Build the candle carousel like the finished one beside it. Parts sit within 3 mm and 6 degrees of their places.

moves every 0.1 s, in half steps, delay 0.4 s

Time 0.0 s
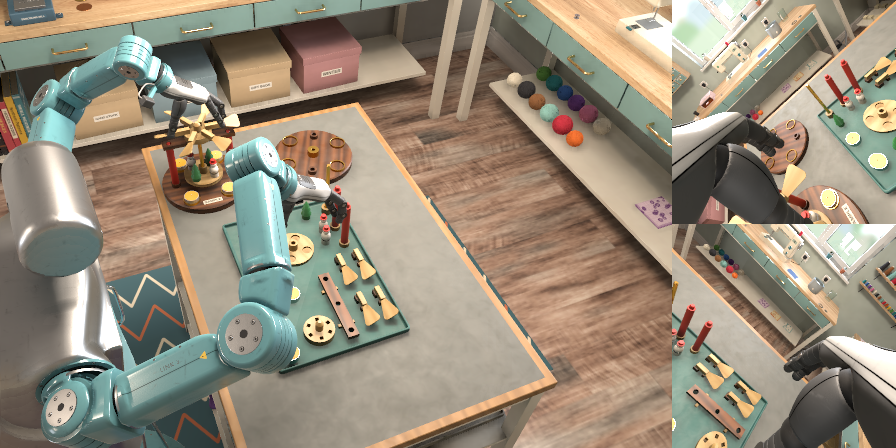C547 R498721454500600500591500542096t515488623i521606624m504606625e482698375 L433733538500600500409500458096t515512623i521394624m504394625e355727546

hold
E510502
E535506
E568512
E598518
E613521
E610520
E588516
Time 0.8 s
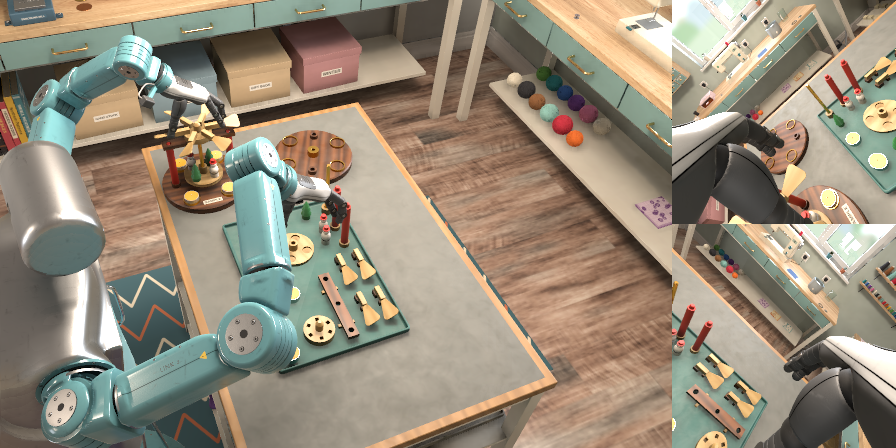C547 R498721454500600500591500542096t515488623i521606624m504606625e482698375 L433733538500600500409500458096t515512623i521394624m504394625e355727546

E554510
hold
hold
hold
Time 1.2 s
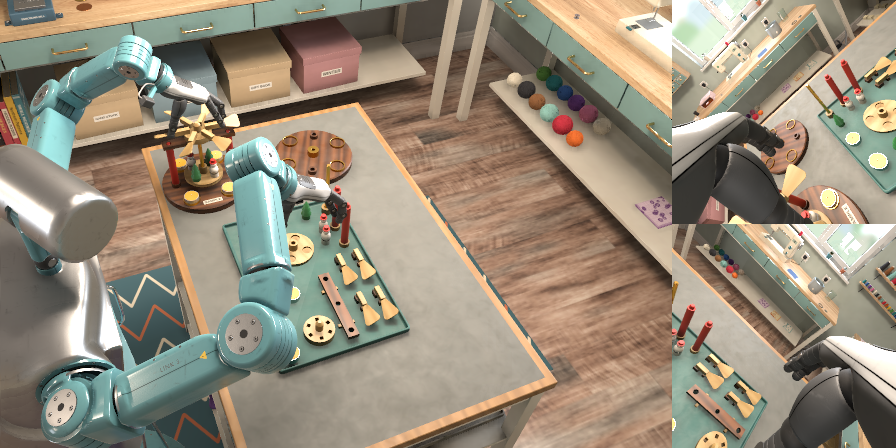C547 R498721454500600500591500542096t515488623i521606624m504606625e482698375 L433733538500600500409500458096t515512623i521394624m504394625e355727546

hold
hold
hold
hold
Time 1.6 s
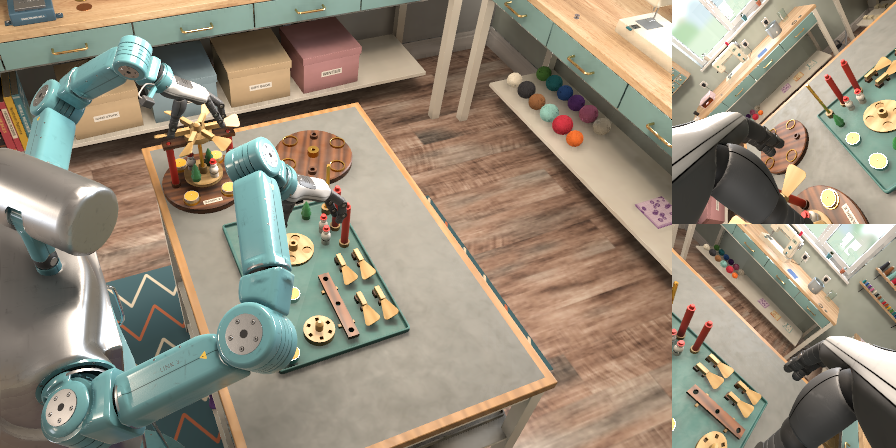C547 R498720454500600500591500542096t515488623i521606624m504606625e482698375 L433733538500600500409500458096t515512623i521394624m504394625e355727546

R500494500 L500494500
R497484499e501500506 L499486498e502492499
R497474499e501494506 L497476499e502482499
R499468498e498484505 L497466499e501472497
R499462498e494476507 L498460501e503466496
R498454501e493474508 L500452500e508466498
R499450503e491468509 L500450500e512464497
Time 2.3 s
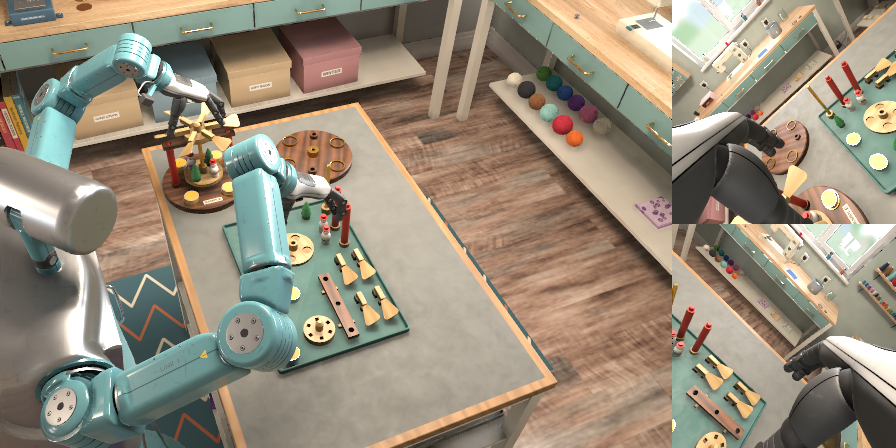C547 R498717454500600500591500542096t515488623i521606624m504606625e482697376 L433730538500600500409500458096t515512623i521394624m504394625e356726546

R500448500e490464507 L500448500e507460497
R499454498e491464504 L500454500e503458496
R500460500e492466502 L500460500e498462496
R501462502e492466502 L502462499e498464496
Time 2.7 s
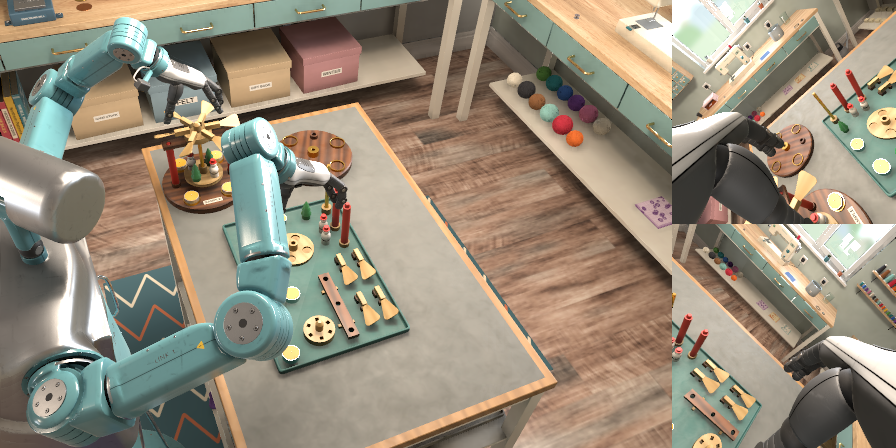C547 R498708454500600500591500542096t515488623i521606624m504606625e480691377 L433720538500600500409500458096t515512623i521394624m504394625e357718545

R501458502e493466503 L502458499e503462496
R500456500e493464503 L500456500e503460496
R500454500e492462502 L500454500e500458496
R500454500e493462503 L500454500e500458496
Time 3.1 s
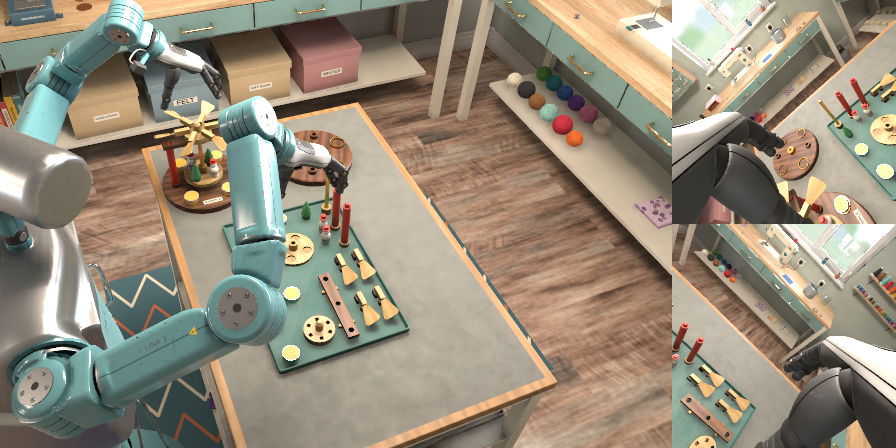C547 R498699453500600500591500542096t515488623i521606624m504606625e478684378 L433711538500600500409500458096t515512623i521394624m504394625e358710544

R500454500e493462503 L500454500e501458497
R500458500e494462501 L501456502e498458496
R502456499e494462501 L501456502e498458496
R502454499e495462503 L500454500e501458497
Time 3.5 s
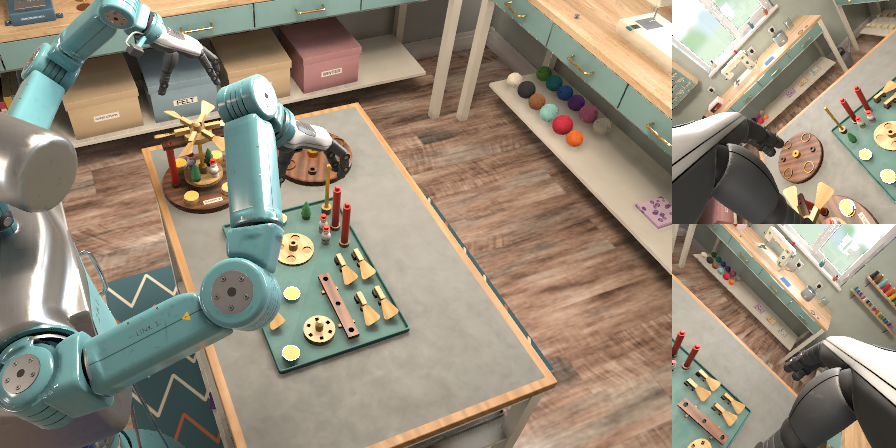C547 R498689453500600500591500542096t515488623i521606624m504606625e477676379 L433701537500600500409500458096t515512623i521394624m504394625e358701544

R500454500e493460503 L500454500e503458496
R501458502e495464503 L502458499e501462497
R501460502e495464504 L500458500e501462497
R500458500e496462502 L500458500e499458498
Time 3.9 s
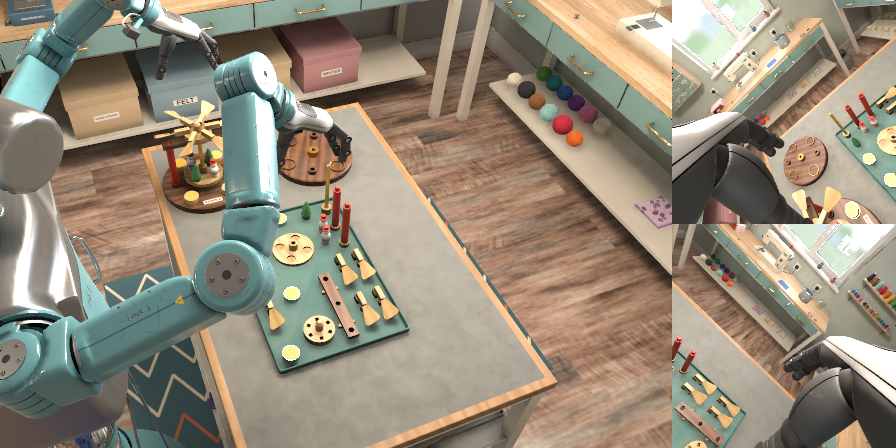C547 R498678453500600500591500542096t515488623i521606624m504606625e475668380 L433691538500600500409500458096t515512623i521394624m504394625e359692543

R500454500e495460503 L500454500e501456497
R500458500e495464504 L502456499e503460496
R500458500e495466504 L502458499e504462498
R503460501e497468504 L501462502e502464499
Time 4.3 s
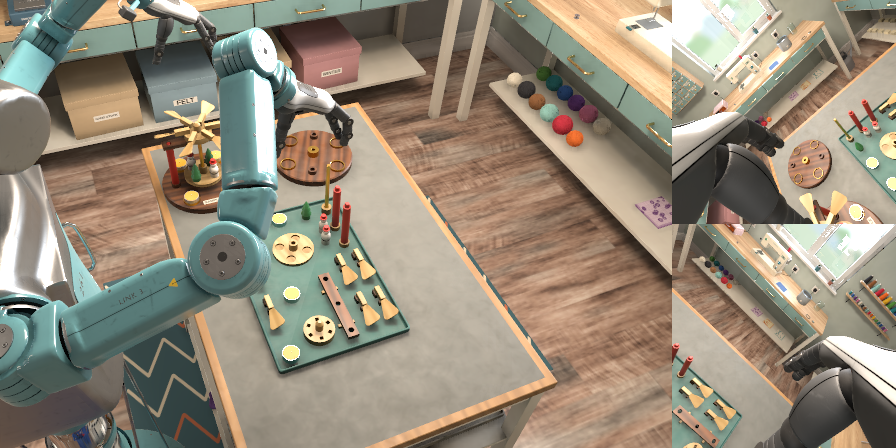C547 R498669453500600500591500542096t515488623i521606624m504606625e474660380 L433682538500600500409500458096t515512623i521394624m504394625e359683542

R503458501e496466506 L501458502e504462498
R500460500e498466505 L500458500e504462498
R500460500e498466505 L500460500e501462497
R500464500e500470504 L500464500e497462499
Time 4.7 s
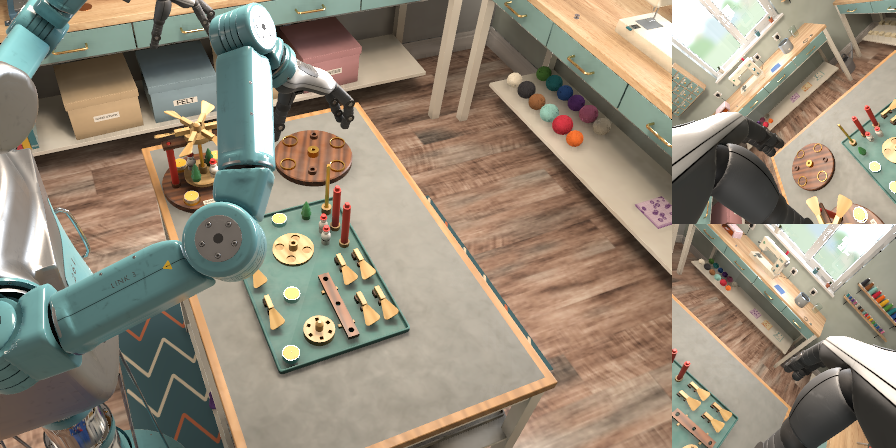C547 R498661454500600500591500542096t515488623i521606624m504606625e473652381 L433674538500600500409500458096t515512623i521394624m504394625e360675542

R500472500e500476504 L500470500e497468499
R500480500e500488504 L500480500e500480500
R500490500e499498507 L500490500e505494497
Re500502504
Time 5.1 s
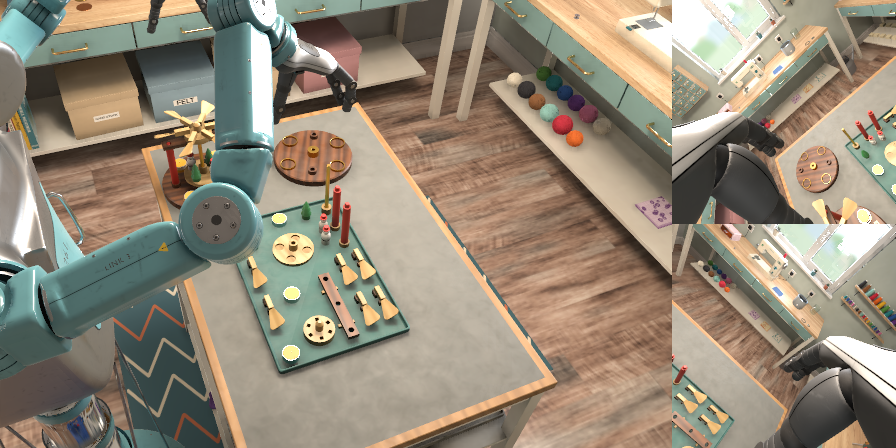C547 R498652454500600500591500542096t515488623i521606624m504606625e473645383 L433665538500600500409500458096t515512623i521394624m504394625e360667542

hold
L500498500
hold
hold
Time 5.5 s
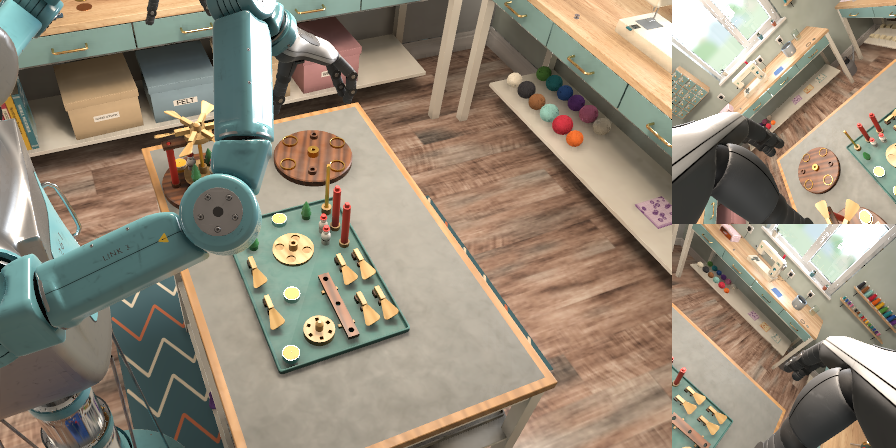C547 R498651454500600500591500541096t515488623i521606624m504606625e473644383 L433663538500600500409500458096t515512623i521394624m504394625e360665541

hold
B500502496
B499505488
B498508478
B498511470
B498514462
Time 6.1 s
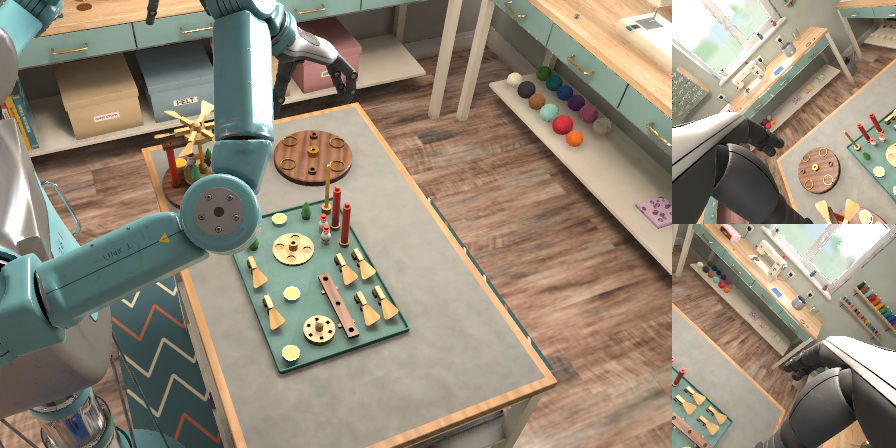C547 R498651453500600500591500541096t515488623i521606624m504606625e473644383 L434663538500600500409500459096t515512623i521394624m504394625e361664542

B497517454
B496520447
B496522441
B497525435
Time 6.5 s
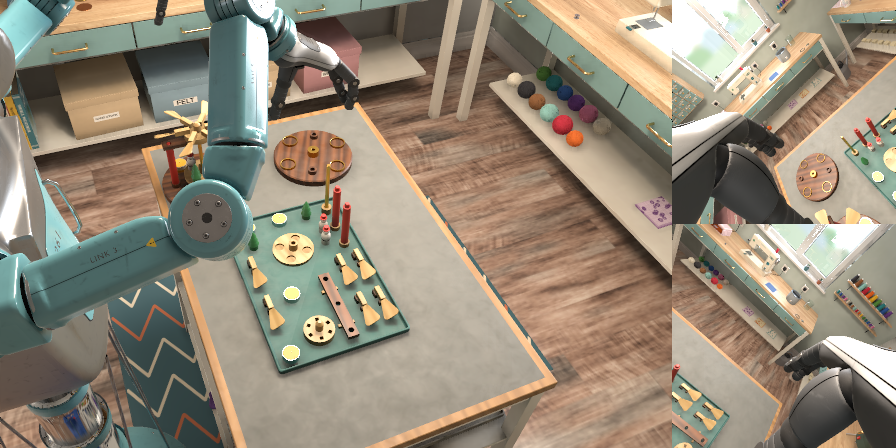C547 R499650446500600500594500533096t515488623i521606624m504606625e468644379 L442663536500600500406500467096t515512623i521394624m504394625e370664546

B497527430
B496528426
B496529423
B496530420
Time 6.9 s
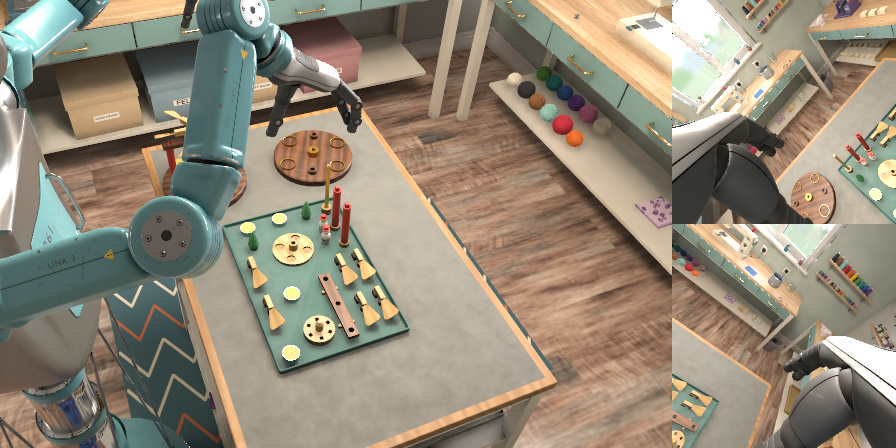C547 R498650432500600500599500516096t515488623i521606624m504606625e456644371 L458663530500600500401500484096t515512623i521394624m504394625e389664553

B496530419
B496530418
B496530419
B496530421
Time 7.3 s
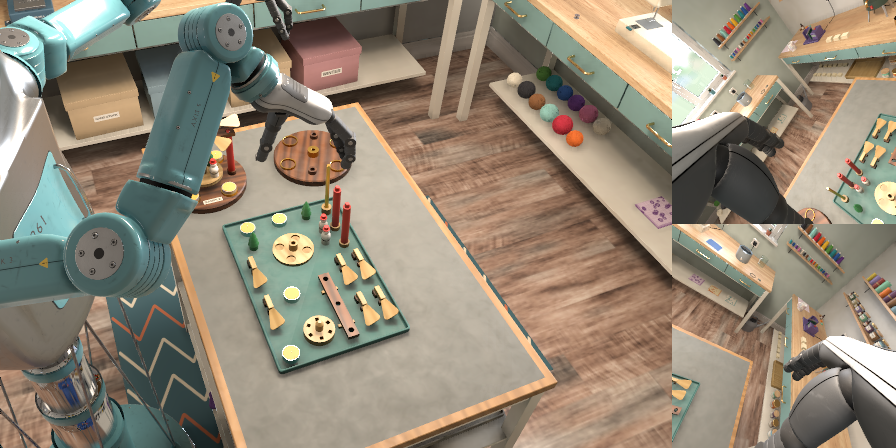C547 R495651416500600500600500496096t515488623i521606624m504606625e438644364 L475663520500600500400500504096t515512623i521394624m504394625e416664557

B496529423
B496528427
B496526431
B496524436
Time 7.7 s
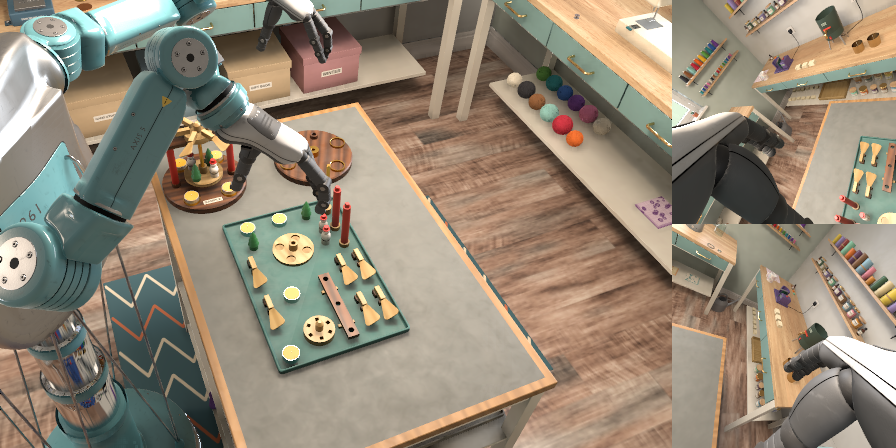C547 R485651395500600500595500468096t515488623i521606624m504606625e419644361 L495663501500600500405500531096t515512623i521394624m504394625e444664554

B497521442
R500500498 B497519449
B497516456
B497513464
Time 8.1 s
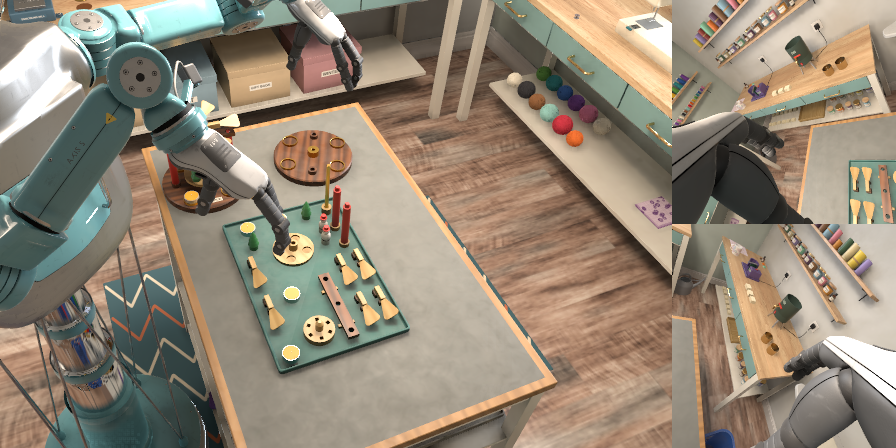C547 R475650384500600500587500451096t515488623i521606624m504606625e402644363 L505663486500600500413500549096t515512623i521394624m504394625e467664546

B498510472
B499508481
B500504490
hold
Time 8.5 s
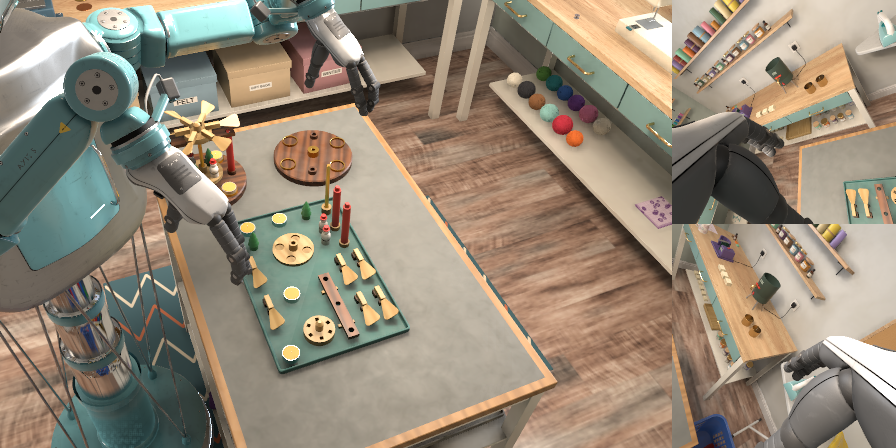C547 R466651376500600500579500439096t515488623i521606624m504606625e391644366 L511663472500600500421500561096t515512623i521394624m504394625e481664538

hold
hold
hold
hold
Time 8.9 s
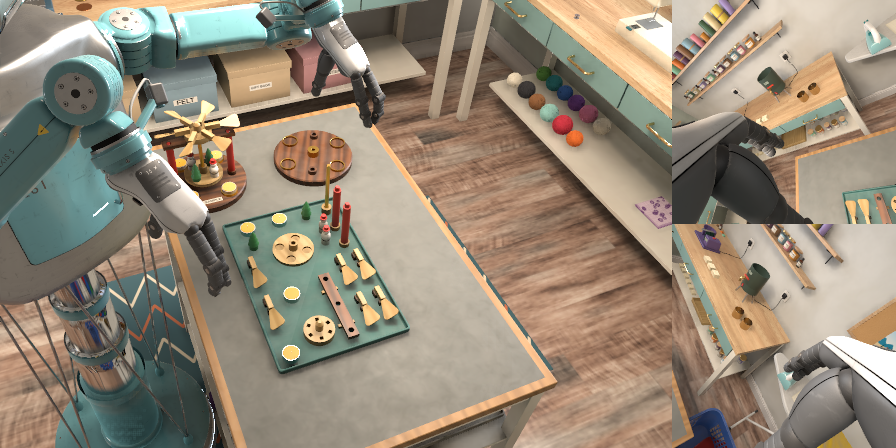C547 R463651373500600500576500435096t515488623i521606624m504606625e389644367 L512663468500600500424500565096t515512623i521394624m504394625e485664535

hold
hold
hold
hold
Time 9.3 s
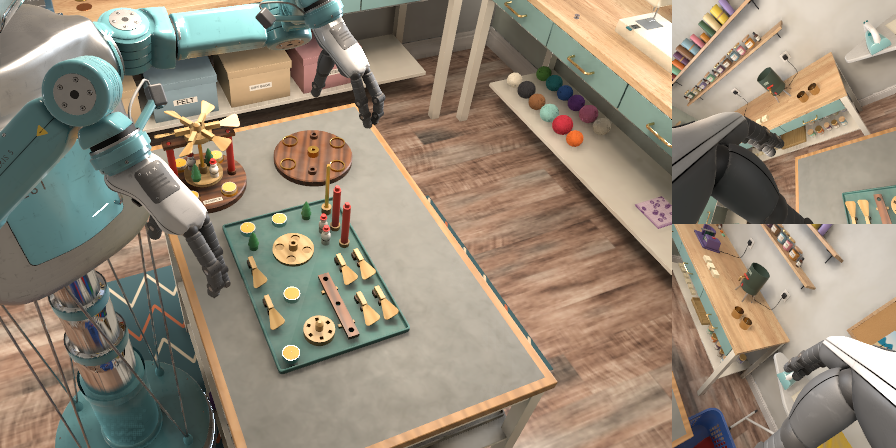C547 R463650373500600500576500435096t515488623i521606624m504606625e389644367 L512663467500600500424500565096t515512623i521394624m504394625e485664535

Li501500500
Li502500500m501500500
Lm502500500
Li502500500
hold
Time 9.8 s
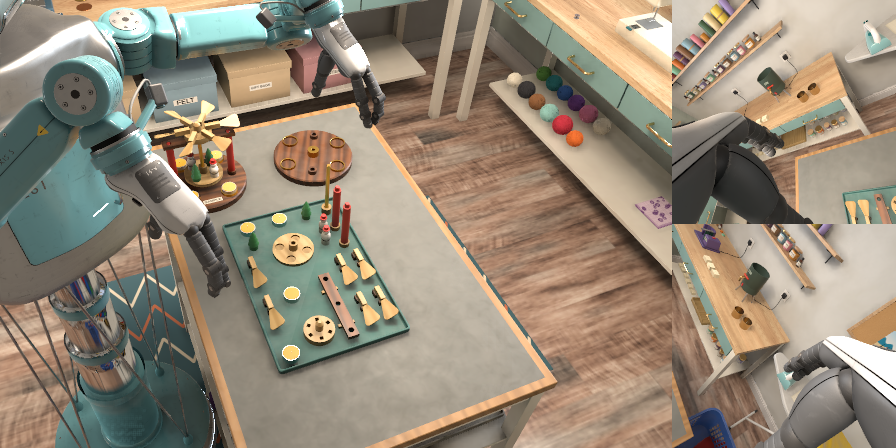C547 R463651373500600500576500435096t515488623i521606624m504606625e389644367 L512663467500600500424500565096t515512623i523395624m505394625e485664535

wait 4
L502506494
L504514486500502498500e504514488
L508526476500502496500e506524480
L512536466500504496500e506534476
L512548460498504496500e504544470
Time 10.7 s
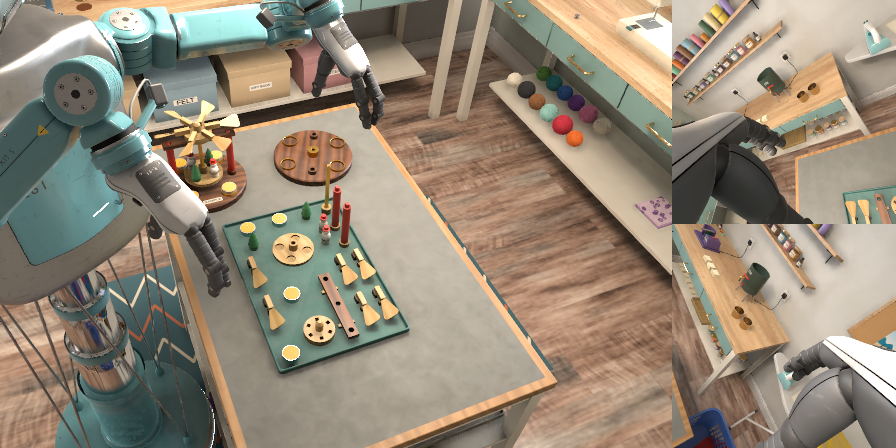C547 R463650373500600500576500435096t515488623i521606624m504606625e389644367 L512663467500600500424500565096t515512623i524395624m506394625e485665535

L512560454498504496500e502558466
L511572452496502494500e496570464
L510580454e490580464
L508590458494500498500e480590466
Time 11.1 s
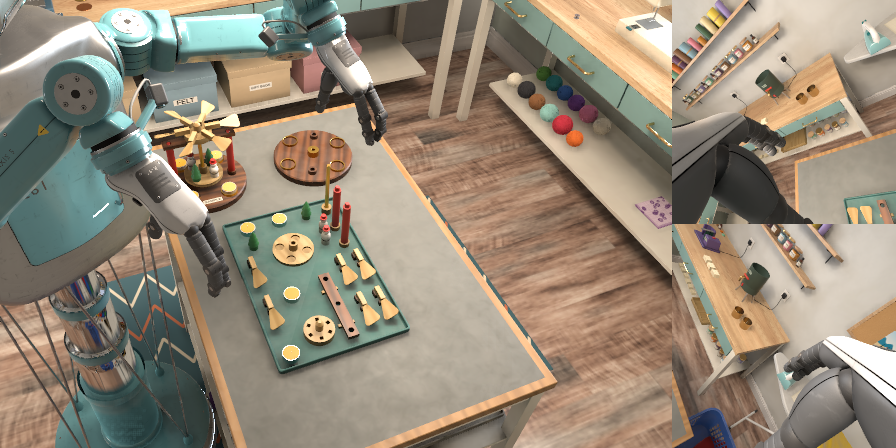C547 R463650373500600500576500435096t515488623i521606624m504606625e389644367 L515672459503600499426503567096t515512623i524395624m506394625e486671530

L506600466494496498500e468598470
L504606478494492500500e456600476
L500608490496488502500e446600483
L498612504498486502500e438596489
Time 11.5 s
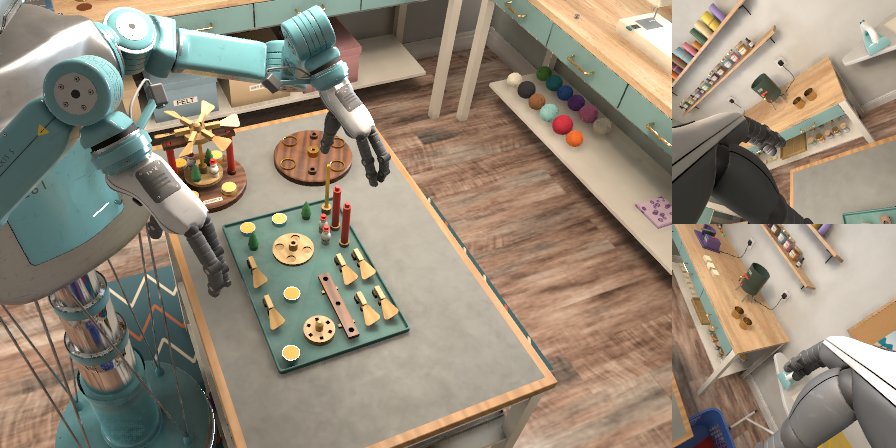C547 R463651373500600500576500435096t515488623i521606624m504606625e389644367 L517690450505600496426506567096t515512623i524395624m506394625e484688523

L494612516500482502500e430590497
L490608528502480504500e426578501
L488600538504480504500e426568505
L486590542506482504500e430556507
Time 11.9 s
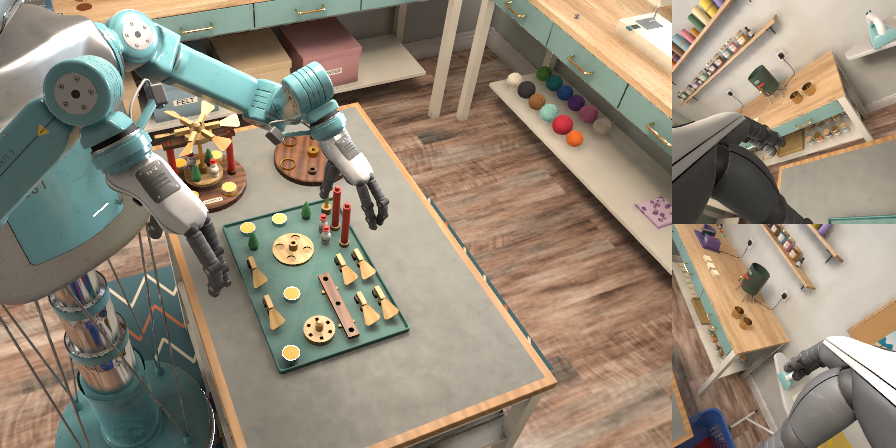C547 R463651373500600500576500435096t515488623i521606624m504606625e389644367 L517710448504600493421507561096t515512623i524395624m506394625e473708519

L486576542506484504500e436542509
L488562538506486504500e448530509
L490546530506490502500e462522506
L492528518504494502500e476514502
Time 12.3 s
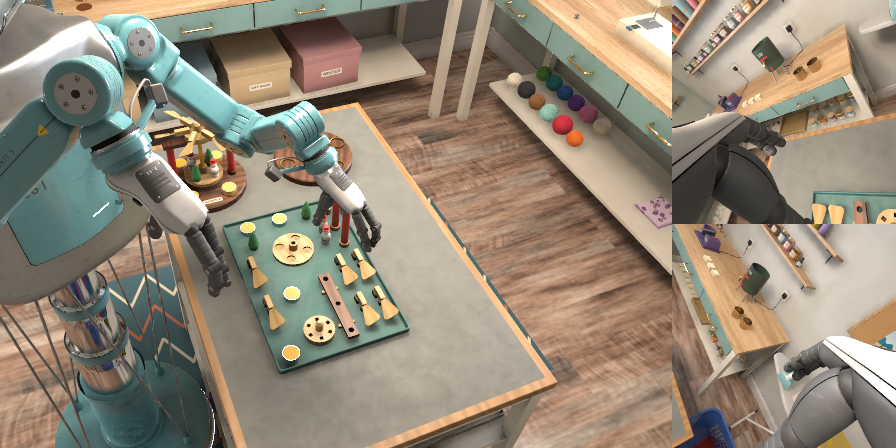C547 R463650373500600500576500435096t515488623i521606624m504606625e389644367 L514733457502600497413503549096t515512623i524395624m506394625e458723520

L496510508
L500502502502498500500
hold
hold
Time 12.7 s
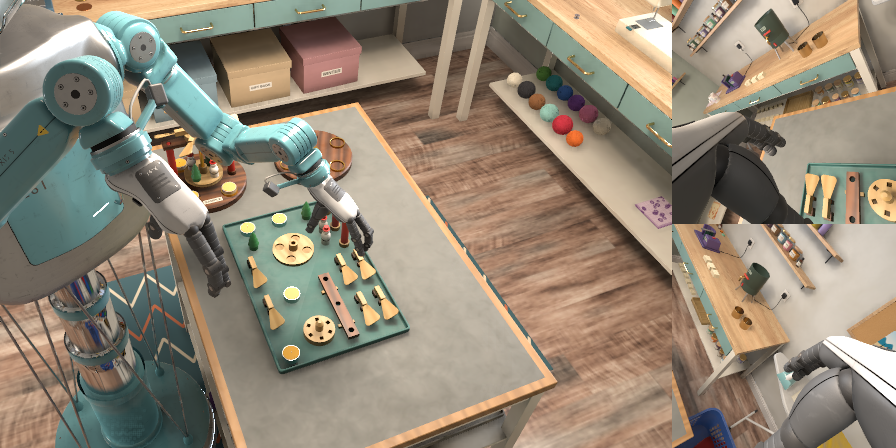C547 R463651373500600500576500435096t515488623i521606624m504606625e389644367 L512741462500600499410500543096t515512623i524395624m506394625e449728521

R488500498e486496488 L496484500t500499500m500501500
R474500498500502500500e478492480 L492476502
R458498496500504500500e466488472 L480500508
R450498497500504500500e458486468 L466538512500494500500t500494501i500506501m500503500
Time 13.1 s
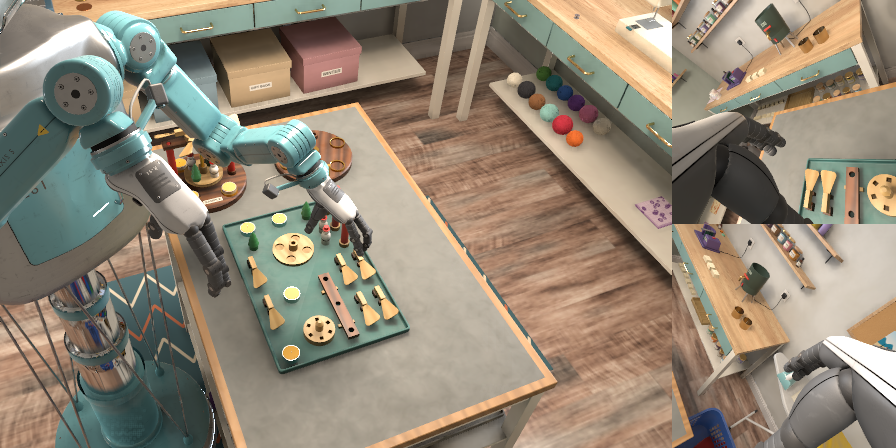C547 R463651373500600500576500435096t515488623i521606624m504606625e389644367 L512741463500600500409500542096t515512623i524395624m506394625e449728521

R446500499500504500500e456484468 L456570516500482500500t500488501i500511501m500508500
R446500501500506500500e456482472 L454588516500470500500t500484501i500514501m500512500
R446500501e454482474 L452596517500464500500t500487500i500512500m500512500
R448500501500504502500e456482478 L454598516500462500500t500488500i500511500m500512500
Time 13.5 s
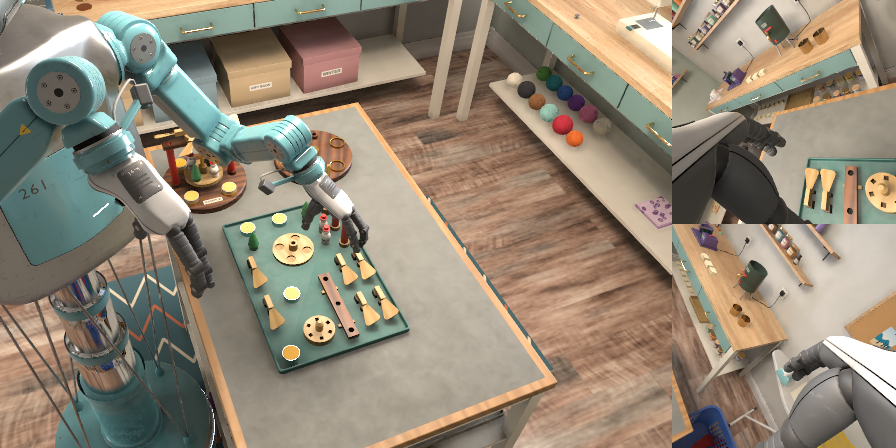C547 R456651373500600500574500433096t515488623i521606624m504606625e382642361 L508742464500600500409500541096t515510623i524396625m506395625e446729523

R448498503502506502500e458480482 L454598516500462500500t500493500i500511500m500512500
R450500507e456478484 L456596516500462500500t500493500i500504500m500512500e438508505
R458500506500504500500e462482488 L462588514500466500500i500504500m500505500e462502512
R470500504e472486492 L470578512500472500500t499500500i500500499m501500500e482498514
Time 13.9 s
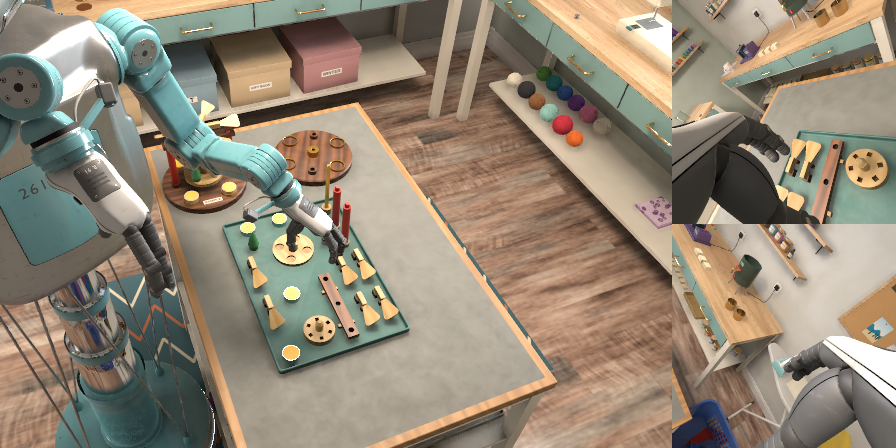C547 R444651373500600499572499431096t515488623i521606624m504606625e372639356 L499761468500600500402500518067t515493624i524412626m506409625e428735524

R484500502 L482562506500484500500t500493500i500505500m500502500e490498506
L492542504500492500500t500499500i500502500m500502500e494500502
L496520500t500494499i500503500m500504499
L500506500t500502500i500499500m500501500
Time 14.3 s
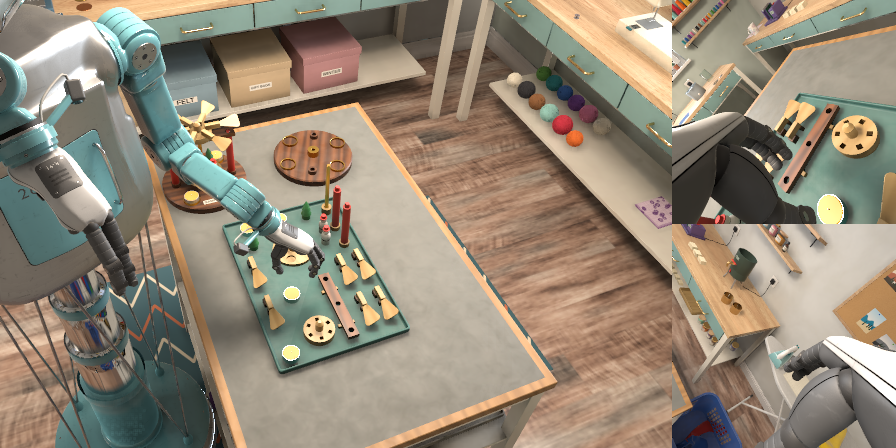C547 R435651374501600499570499429096t515488623i521606624m504606625e365635353 L491780471500600500400500494053t515487624i524419625m506418625e419736525

Li500499500
Li500499500
hold
L500510502
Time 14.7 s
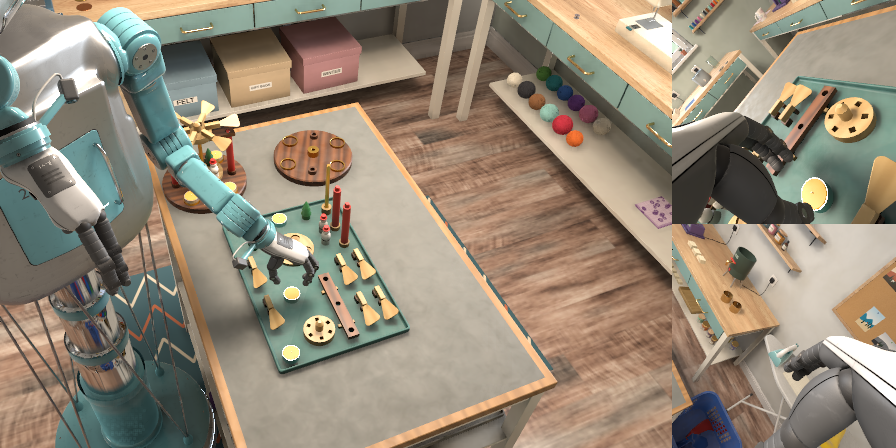C547 R435651374500600500570500429096t515488623i521606624m504606625e364635353 L489785471500600500400500490049t515485624i524420625m506421625e418736526

L500526502
L500542502
L500550502
L500546500t500495500i500505500m500505500
L500534500e510498502
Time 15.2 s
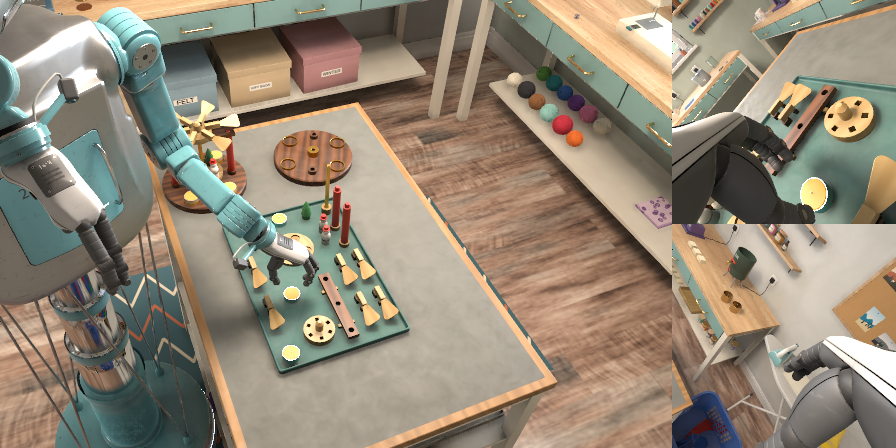C547 R435651374500600500570500429096t515488623i521606624m504606625e364635353 L490788471500600500400500490050t515486624i524420625m506421625e418736525

L500520500t500499500i500501500m500501500e514498508
Lt500495500i500502500m500502500
L500502500t500499500m500501500
Lt500497500
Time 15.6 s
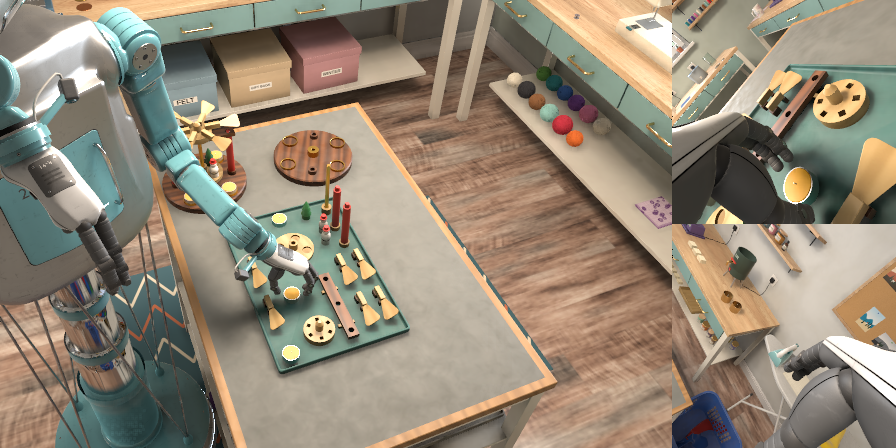C547 R435651374500600500570500429096t515488623i521606624m504606625e364635353 L490797471500600500400500490044t515483624i524424625m506424625e418736525

Lt500501500
Lt500498500i500502500m500503500
Lt500495500i500505500m500505500
hold
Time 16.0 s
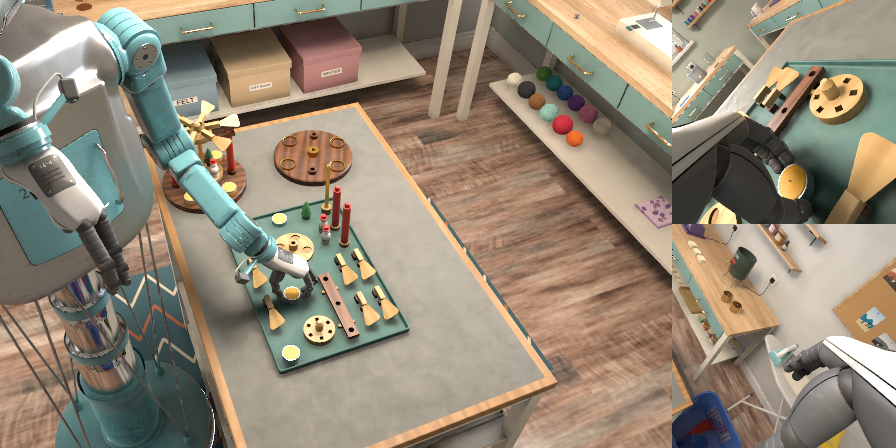C547 R435651374500600500570500429096t515488623i521606624m504606625e364635353 L490798471500600500400500490040t515480624i524426625m506426625e419736525

Lt500495500i500505500m500505500
Lt500499500i500501500m501500500
Lt500495499i500502499m500502499
Lt500491498i499503499m500503499
Li499504499
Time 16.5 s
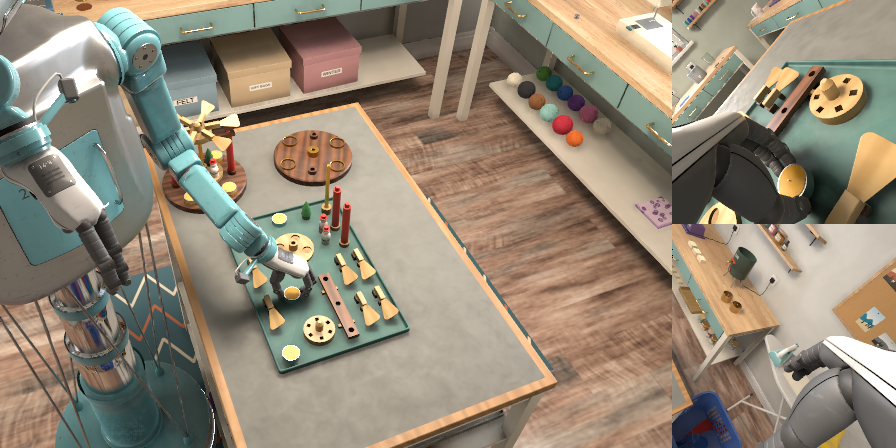C547 R435651374500600500570500429096t515488623i521606624m504606625e364635353 L490798471500600500400500490033t515478625i524429626m506430626e419736525

Li499505499m500504499
hold
L500496500
L500478500
L502454502
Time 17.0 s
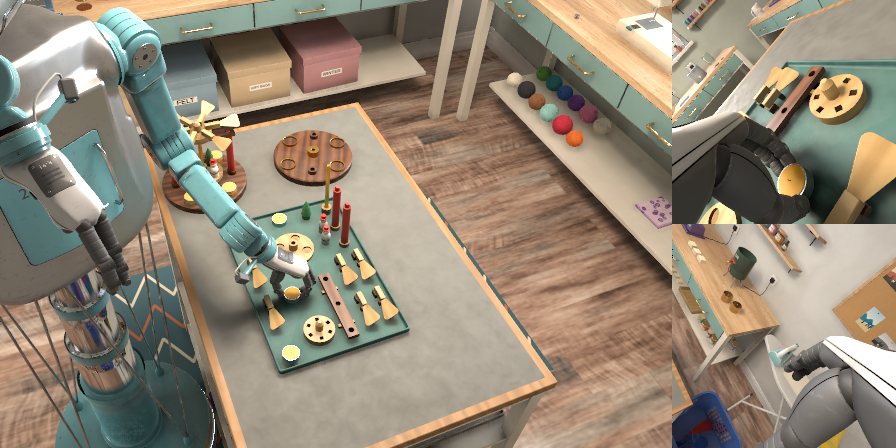C547 R435651374500600500570500429096t515488623i521606624m504606625e364635353 L490798471500600500400500490032t515476624i524429625m506430625e419736525

L504424506
L506400510
L512392518
L518396526e528492520
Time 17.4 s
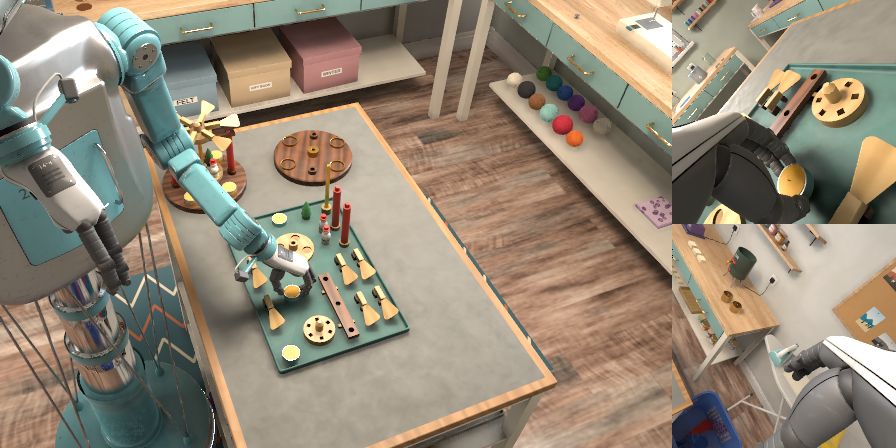C547 R435651374500600500570500429096t515488623i521606624m504606625e364635353 L490791472500600500400500490032t515477624i524429625m506430625e419736526

L526404534500498500500e534490520
L532414544500494500500e536488520
L539428554502492500500
L543440564502488500500
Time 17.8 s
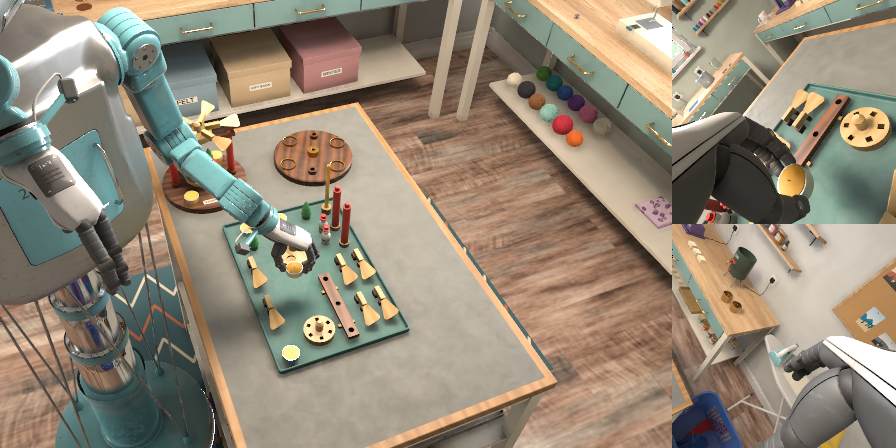C547 R435651374500600500570500429096t515488623i521606624m504606625e364635353 L493770476500600500400500490032t515477624i524429625m506430625e422734530

L553454573500484500500
L559466583500482500500
L563480589500480500500t501492499
L565492593500478500500
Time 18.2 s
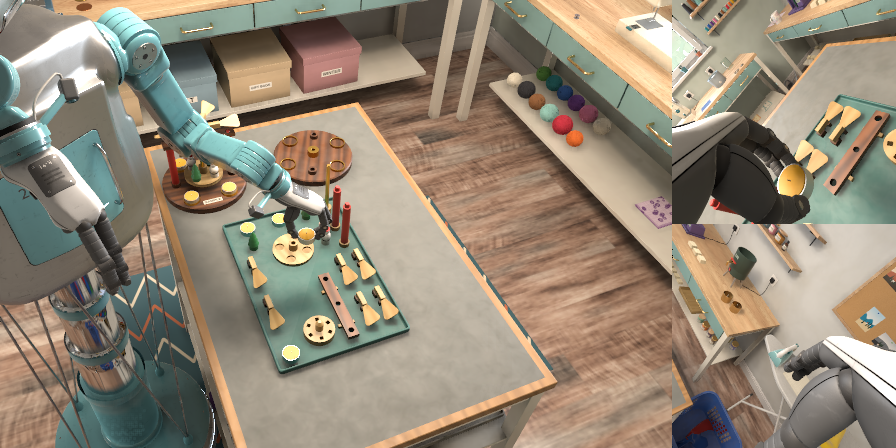C547 R435651374500600500570500429096t515488623i521606624m504606625e364635353 L501755488500600500401500483032t515477624i524429625m506430625e429732534

L565502593502478500500e524482522
L563508595502478500500e522482522
L557512597500478500500e518484520
L551514601500478498500e514486520
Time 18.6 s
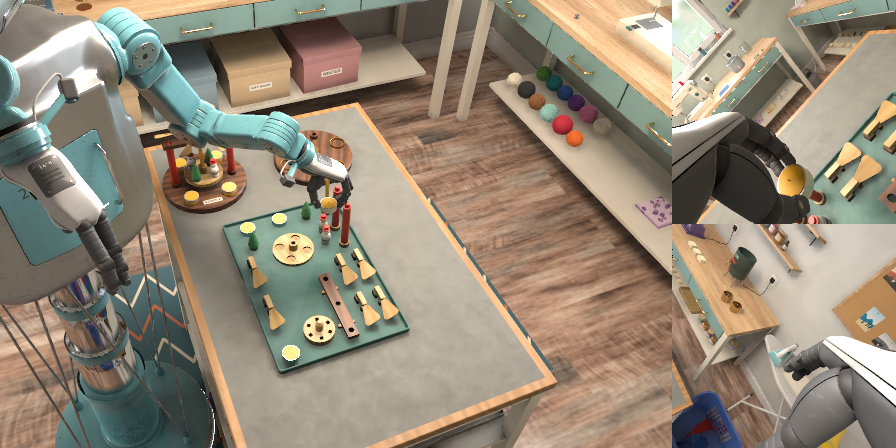C547 R435651374500600500570500429096t515488623i521606624m504606625e364635353 L514752507500600499405500469032t515477625i524429625m506430625e434729538

L539516606502478498500e506486522
L525518608502478498500
L507518610502478500500
L493520612500478500500
